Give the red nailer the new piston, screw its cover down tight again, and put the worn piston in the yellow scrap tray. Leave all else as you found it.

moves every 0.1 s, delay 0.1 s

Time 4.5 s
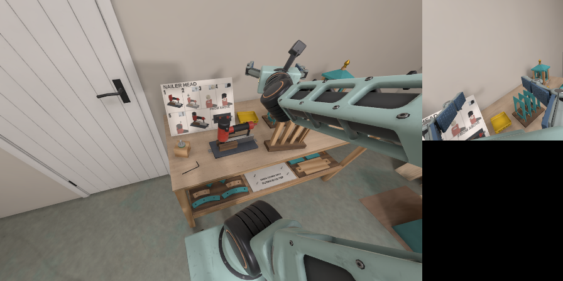C546 R554545388525507596597497475138e545509238

hold
B500499500
B499496500
B498492500
B497487500
B496483500
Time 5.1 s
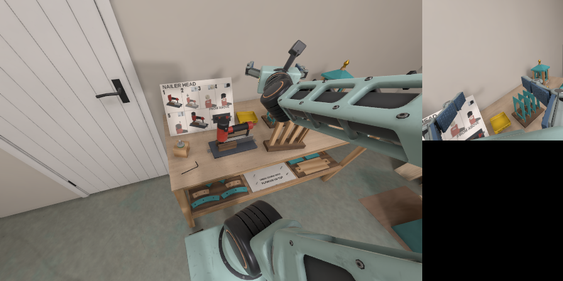C546 R554545388525507596597497475138e545509238

B495480500
B494477500
B494474500
B493470500
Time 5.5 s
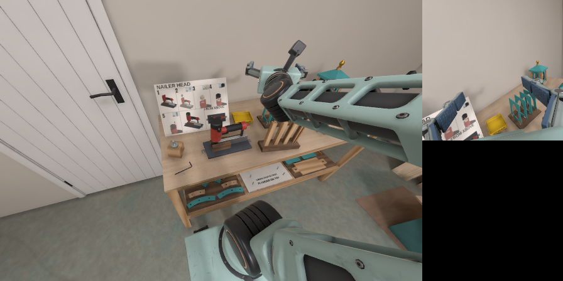C546 R554545388525507596597497475138e545509238

B493468500
B492466500
B492465500
B492464500
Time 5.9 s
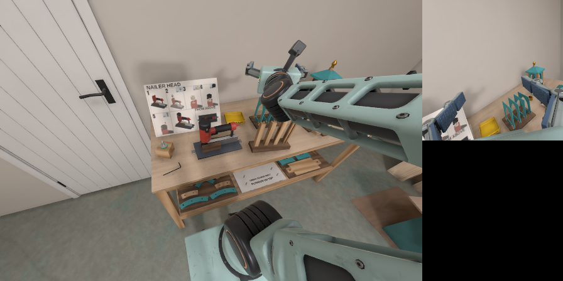C546 R554545388525507596597497475138e547509239

B491463500
B491462500
B491463500
B491463500
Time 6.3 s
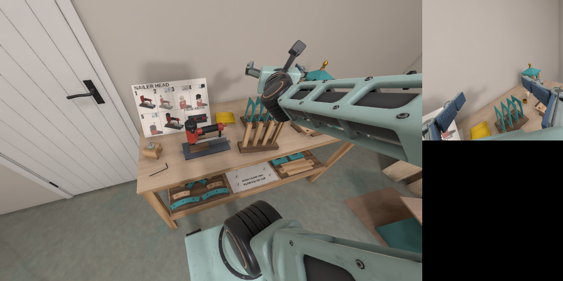C546 R554545388525507596597497475138e545509239

B491464500
B492466500
B493468499
B493471499
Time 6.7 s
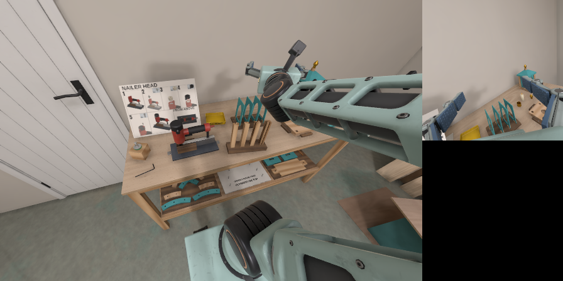C546 R554545388525507596597497475138e547509239

B493473500
B494476500
B496480500
B497483500
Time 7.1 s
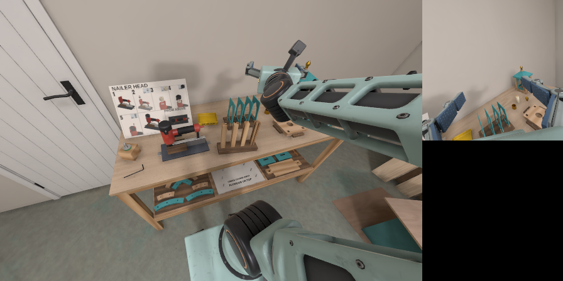C546 R554545388525507597597497475138e545509238

B497487500
B497491500
B498495500
hold
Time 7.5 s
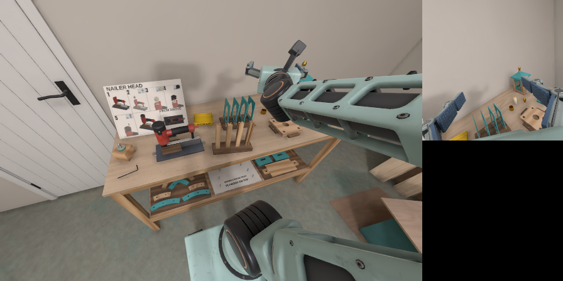C546 R554545388525507597597497475138e545509238

hold
hold
hold
R498500501500499499500
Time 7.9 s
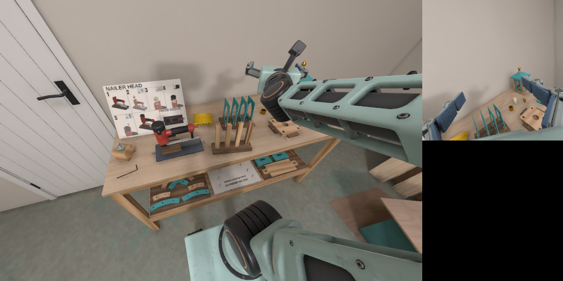C546 R554545388525507597597497475138e545509238

R494500502499498496500
R489500504498496492500
R485499506497494488500
R480499508496493485500e501498505
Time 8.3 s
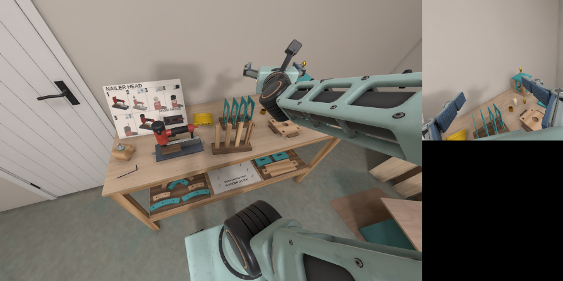C546 R551545389523507597597491478138e545509239

R474500509496491481500
R469501509496489478500
R466502509495487475500
R461504509495485470500e501497510
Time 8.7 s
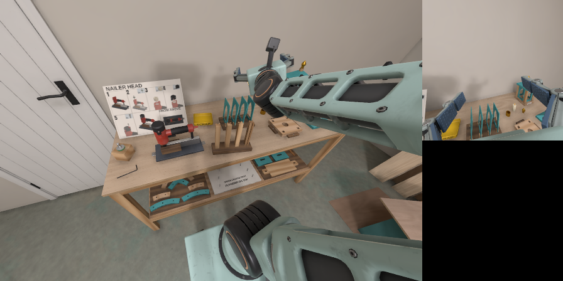C546 R541545392512508599593463492138e544507242

R459506508496485468500e503497511
R454508507497483464500e501497512
R452509505498481461500
R450513502499479458500
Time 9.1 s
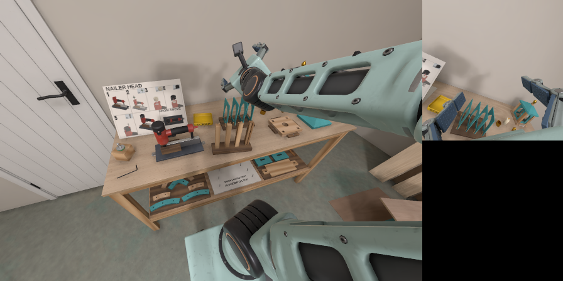C546 R522547396494514599562423515138e544506247

R449516500500478456500e499496514
R450518498502477454500
R452520495504475452500
R453522493506473450500
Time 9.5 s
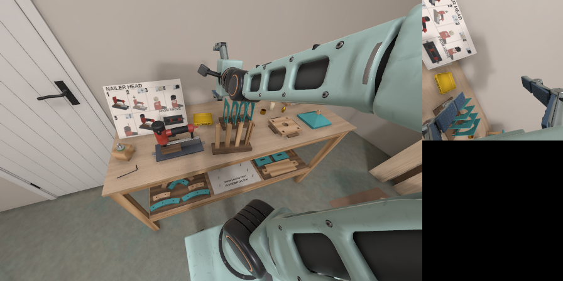C546 R503553397477523594503403524138e541504253

R455523491508472449500
R459525490509471448500
R462525489511469447500
R467524489513468447500
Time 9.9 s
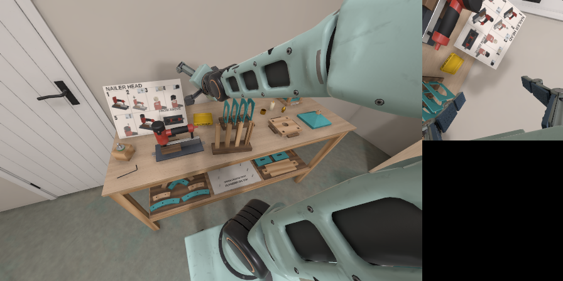C546 R481565393463541583421439495138e537502259

R470523490514467447500e491498515
R474521490515467447500e488498514
R475520491517464443500
R478516494518464446500
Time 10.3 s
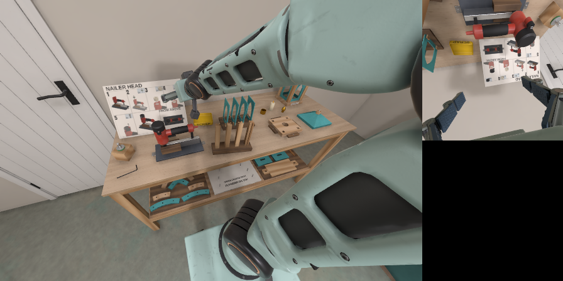C546 R468574389463555575417516447138e533501266

R480512496518465449500
R480509497518466450500
R476508495516468455500
R468511488512470461500
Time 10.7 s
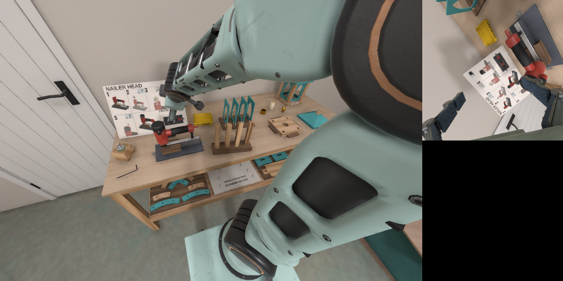C546 R460580387470561573481571433138e526501271

R460516479509471468500
R455522471507471471500
R457524468505472473500
R461523468504473475500
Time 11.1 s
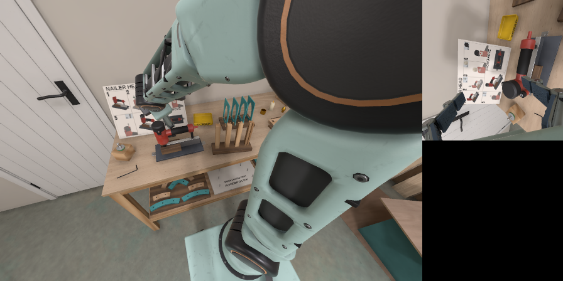C546 R444586380472565571552572455138e518501275

R465523468504473477500
R468523467504474479500
R471521468504476481500
R474520468504477482500
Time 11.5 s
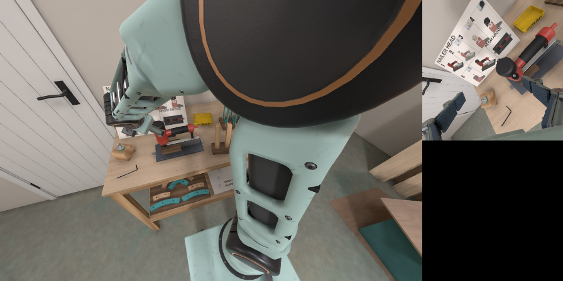C546 R426597364470572563590543493138e509502277

R478519470503478484500
R481517473502480486500
R484515475502483488500
R487513478502485489500
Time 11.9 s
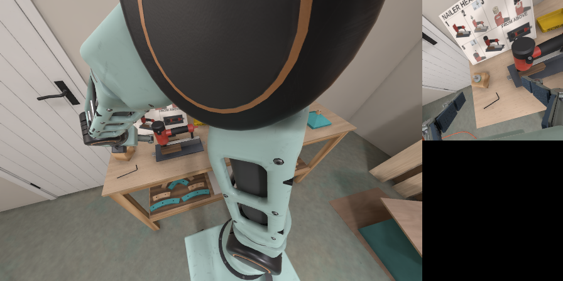C546 R416606351469576557595519526138e503503278

R490511480502486491500
R492510484501489493500
R494508487501492494500
R495505491501494496500
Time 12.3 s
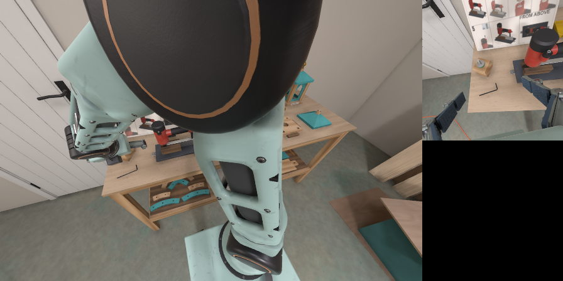C546 R411611342469579553589504546138e499504279

R497503494500496498500
hold
hold
R499512503502500501460
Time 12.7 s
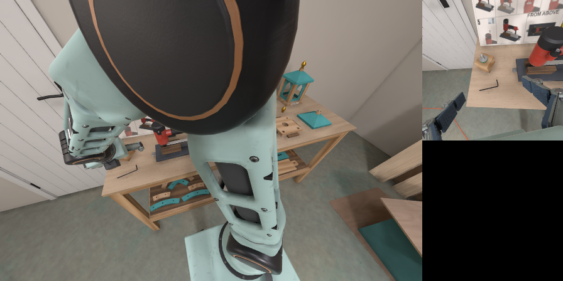C546 R410612339469580552586500551138e498505279

R497524506504500502460
R496529506504500502460
R497527505504500503460
R498528505504499503460
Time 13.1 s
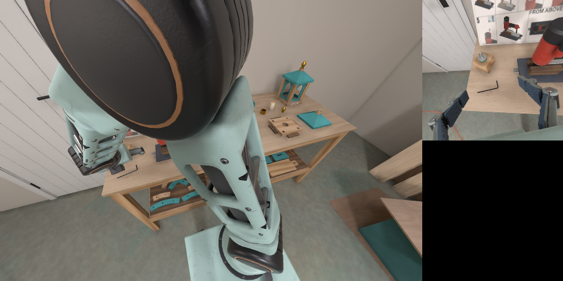C546 R409621341468577555586500551119e491507279

R497529505504499502460
R497527506504500502460
R498525506504500502460
R498515503502500502469
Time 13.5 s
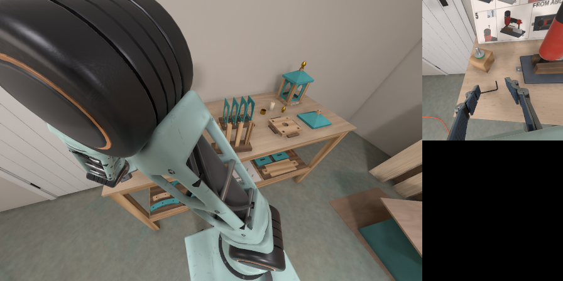C546 R407633344465572559586499552061e480512280

hold
hold
hold
hold
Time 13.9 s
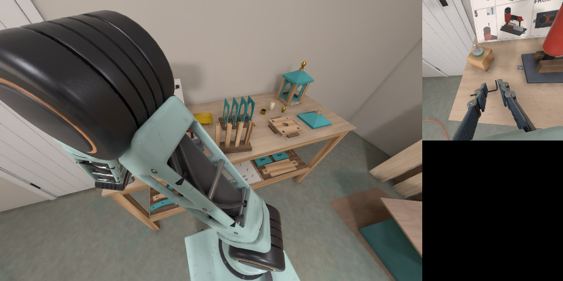C546 R407637344463571561585500552030e476514281

R498507508500501500486
R495513516
R494516518500501500500
R495516516500502500500
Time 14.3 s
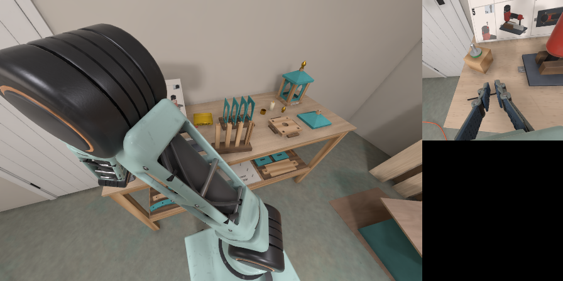C546 R405641349464571561586500551016e473517283

R497515510
R498514505
R500509501
hold
